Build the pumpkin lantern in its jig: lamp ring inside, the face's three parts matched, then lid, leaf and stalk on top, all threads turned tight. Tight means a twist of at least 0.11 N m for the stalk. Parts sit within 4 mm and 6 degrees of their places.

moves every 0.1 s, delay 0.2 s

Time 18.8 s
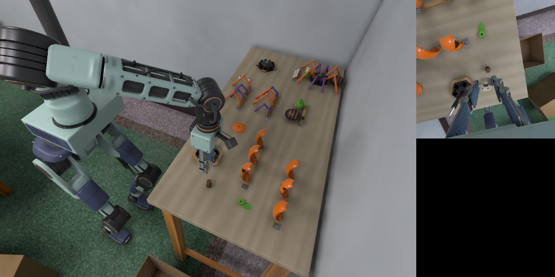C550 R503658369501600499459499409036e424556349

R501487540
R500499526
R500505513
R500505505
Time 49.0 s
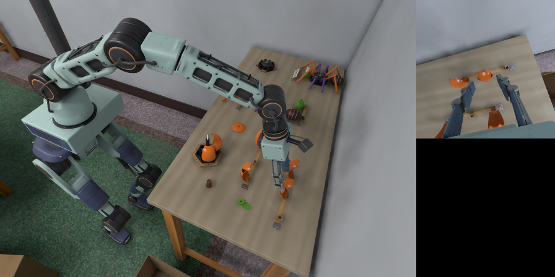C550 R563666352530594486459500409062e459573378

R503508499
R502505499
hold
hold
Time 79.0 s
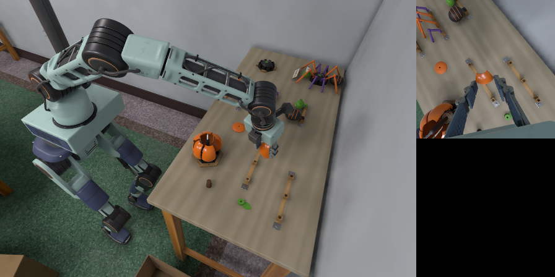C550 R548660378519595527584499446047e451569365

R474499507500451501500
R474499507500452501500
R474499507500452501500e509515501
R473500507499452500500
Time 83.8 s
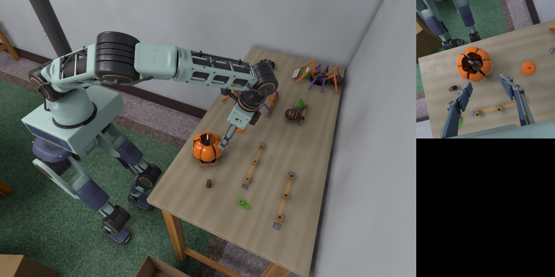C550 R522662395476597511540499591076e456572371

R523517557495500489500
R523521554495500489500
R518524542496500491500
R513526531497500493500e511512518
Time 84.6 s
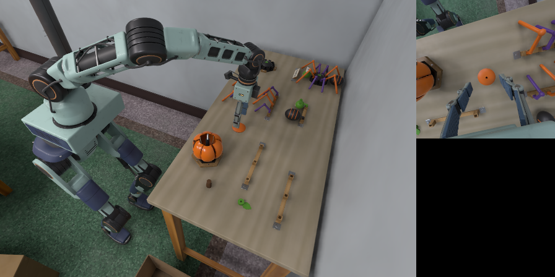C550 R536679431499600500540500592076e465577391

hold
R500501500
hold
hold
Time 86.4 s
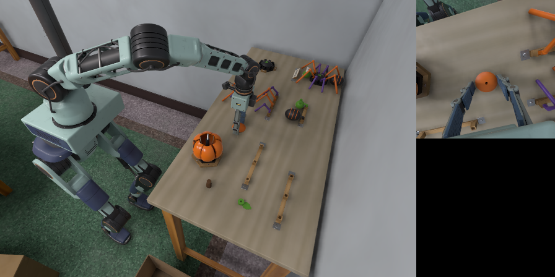C550 R536688431502600500540500592056e466579391

hold
hold
R500492501
R497480499500501500500
R490469491500503500500
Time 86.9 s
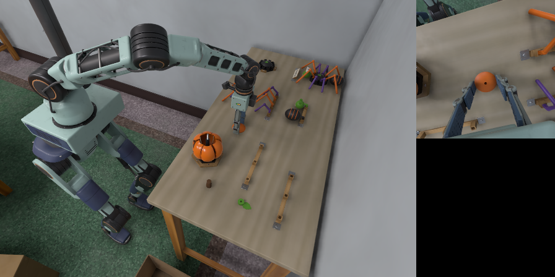C550 R535687431502600500540499592056e465579391

R482464483500504501500
R473462475500505501500
R466462470500505501500
R462464467500506501500
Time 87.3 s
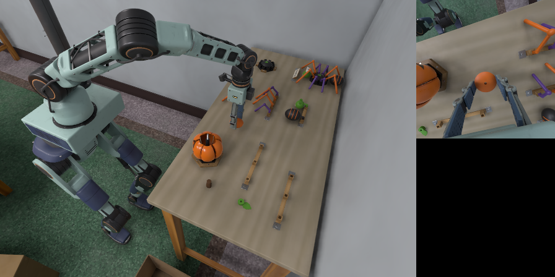C550 R529672424502600500545499590056e457565385

R461467466500506502500
R461470466500506502500
R465475469500505502500
R474483477500503502500
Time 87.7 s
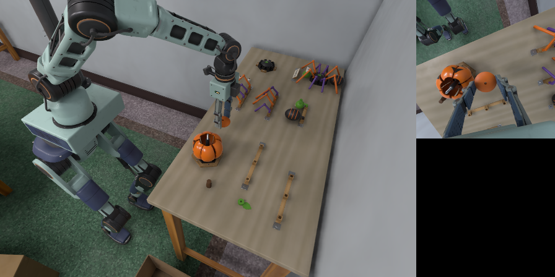C550 R512657410502600500552499585056e439549377

R483492485
R491498492500501501500e492498494
R496501496e497501495
R498502498e500501498
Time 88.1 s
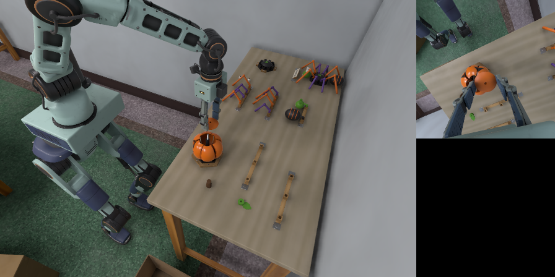C550 R504652402501600500555500584056e429543374

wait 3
R500500500
hold
hold
R499501489
R497502479501500500500
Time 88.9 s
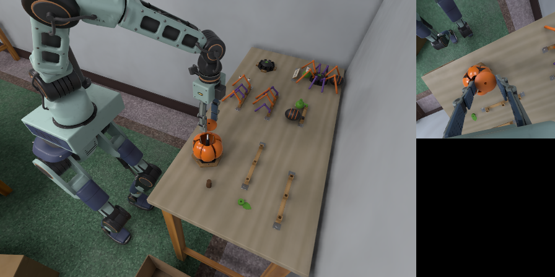C550 R504653402501600500555500583056e429543374

R497503478
R498503484
R499504492
R499506496
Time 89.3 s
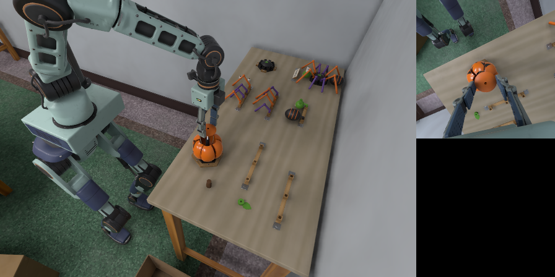C550 R503654394501600501555499583056e427544370

R500507499
R500507500
hold
hold
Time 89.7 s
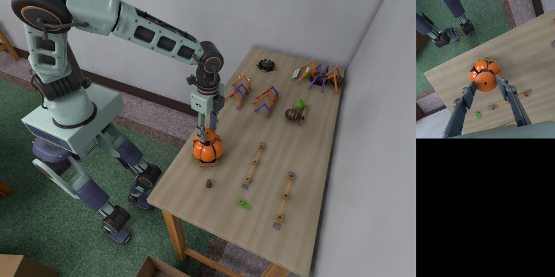C550 R503656392501600501555499583056e428545369

R500500500
hold
R500501500
R500505500
R500510500
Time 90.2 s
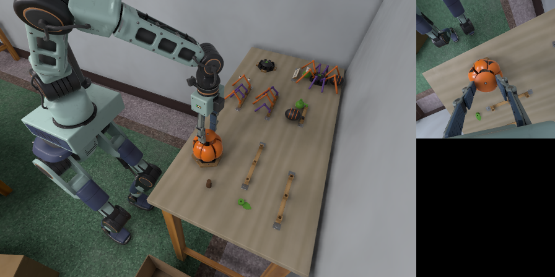C550 R503657392501600501555499583056e428545369

R500512500
R500511500
R500507501
hold
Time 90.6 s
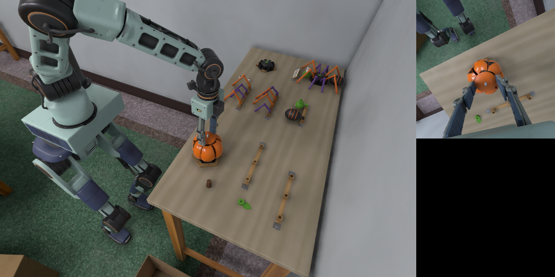C550 R503662392501600501555499583056e430546369

hold
R500502500500500500516
hold
hold
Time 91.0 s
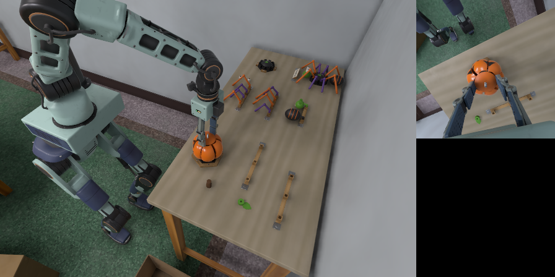C550 R503662393501600500555499583057e430546369

hold
hold
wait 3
R500488499
R501478498500501500472
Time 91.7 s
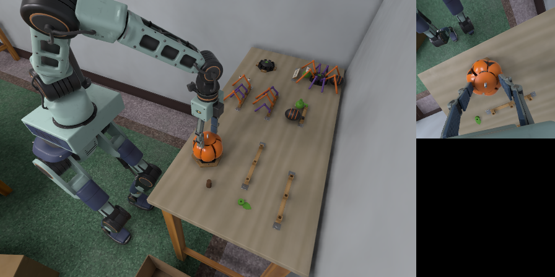C550 R503663393501600500555499583072e430546369

R505478491
R511486482500502500500
R519500469500503501500
R524513459500504501500
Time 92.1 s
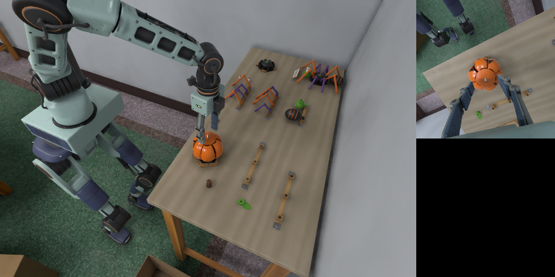C550 R504655390501600500556499583055e428545369

R529522452500505500500
R531525447500506499500
R532528445499507499500
R532529446499507499500
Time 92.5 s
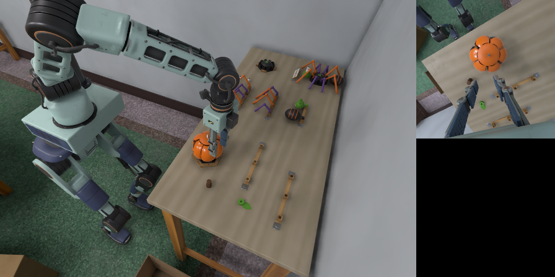C550 R516661372500600501562499579044e437557360

R530529450499506500500
R526528456499505499500
R517525471499503499500
R508521486499502499500
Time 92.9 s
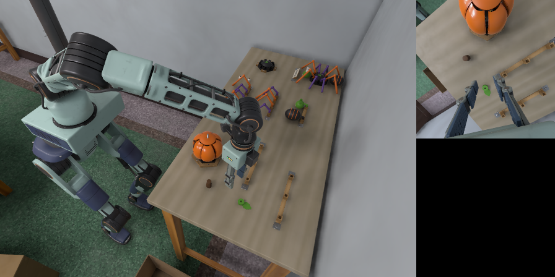C550 R529673349499600501569500572044e448576354

R504514496
R502508499
R500504500
R500502500
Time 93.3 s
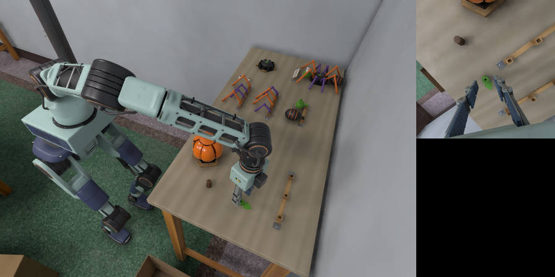C550 R533681344500600500571500571044e450581354

hold
hold
hold
R500504500500493500500
R499508500500487500500
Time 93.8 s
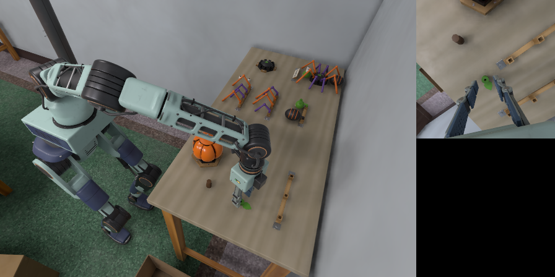C550 R533682344500600500571500571044e450581354

R499510500500487499500
R500509500501490499500
R500507500
R500505500500498500500
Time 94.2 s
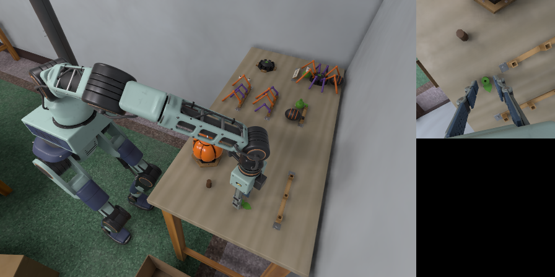C550 R532685344501600500559499581044e450583352

R500504500
R500503500
hold
R500501500500501500465
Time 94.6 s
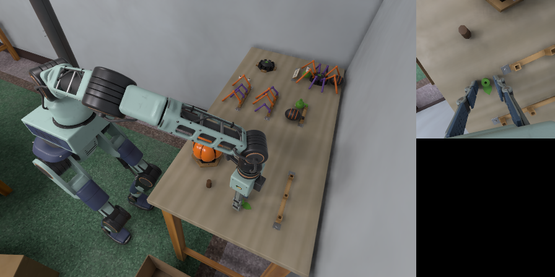C550 R532687343501600501556499583044e450584352

hold
R500501501500500500500
hold
hold
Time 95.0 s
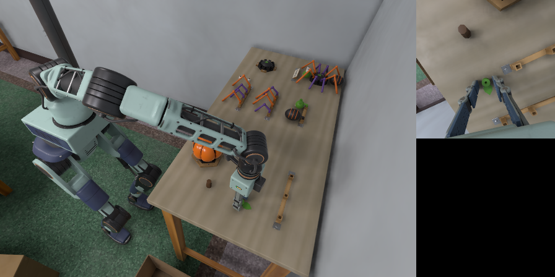C550 R532688343501600500557499582027e450584352

hold
hold
hold
R499491503500503500500
R496481508500509500500
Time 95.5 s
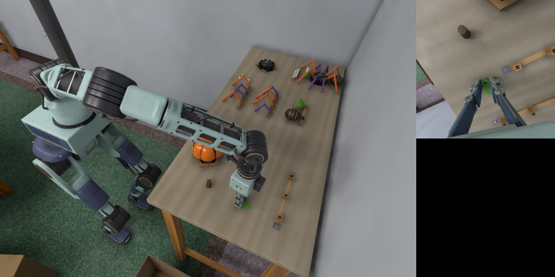C550 R532688344501600500556499583021e450584352

R490471520500520500500
R484467532500530500500
R481464539500538501500
R479464542500544501500
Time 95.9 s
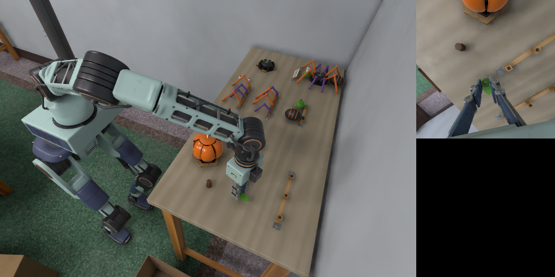C550 R528677352502600500577499564021e446571356

R478465544501547501500e483459529
R478466545501546501500e482463530
R479469542501541501500
R481473540501536501500
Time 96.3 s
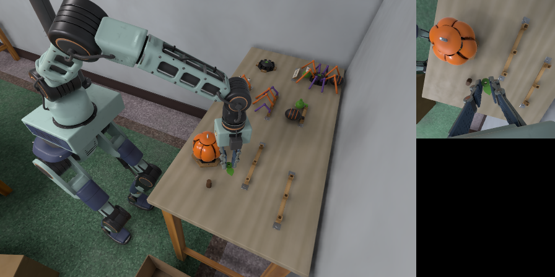C550 R518661370501600499600499502021e438553369

R485481531501526501500
R490489521501515501500
R495497511501508501500
R498501506500504500500
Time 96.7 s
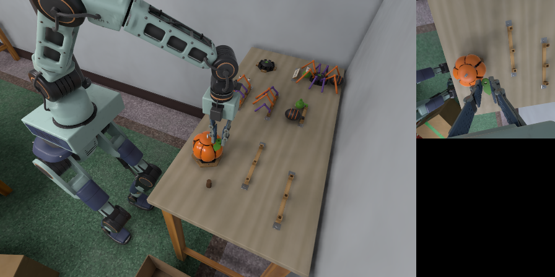C550 R511653384500600499593499463021e432543378

R500501503500502500500
R500500501
hold
hold
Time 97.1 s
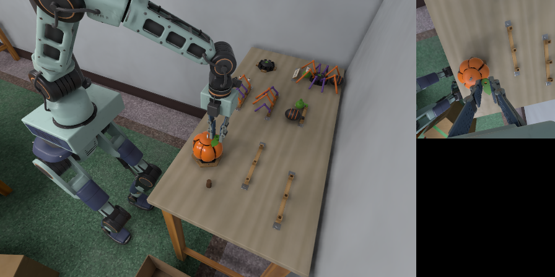C550 R511653385500600500591500459021e432543379

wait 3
R491501507
R483503515
R481502517
R485503514
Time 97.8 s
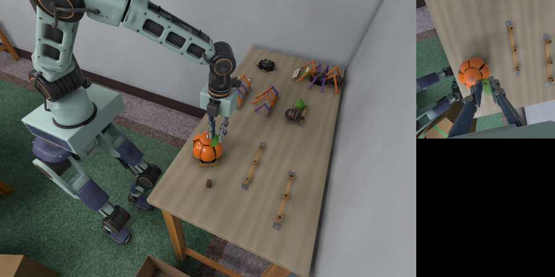C550 R508654387500600500591500460021e430541381

R490505509501499500500
R496506504
R499507501
R500507500
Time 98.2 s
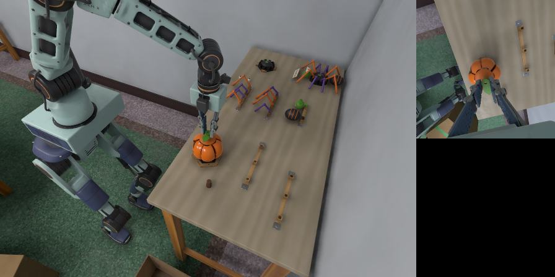C550 R502655392501600500592499460021e427539383

R500504500
hold
hold
R500506500
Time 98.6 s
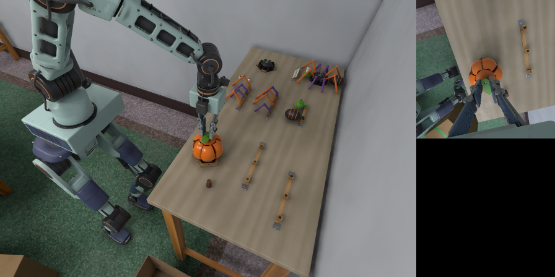C550 R503657392501600500592500460021e428540382

R500511500
R500509500
hold
hold
